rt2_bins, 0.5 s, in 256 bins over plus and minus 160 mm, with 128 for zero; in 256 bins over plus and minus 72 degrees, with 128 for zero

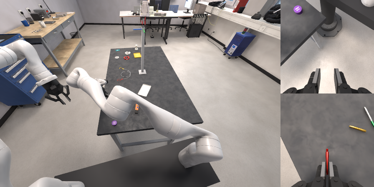R 578 112 91, 31 -28 -91, -60 -80 4, 3. L 512 352 198, -33 -24 -91, -58 81 0, 24. Camera 20 -18 704, 64 -16 -75, -24 -97 0

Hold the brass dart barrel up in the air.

0 110 78 144 148 150 170 254 150 43 99 128 128 128 184
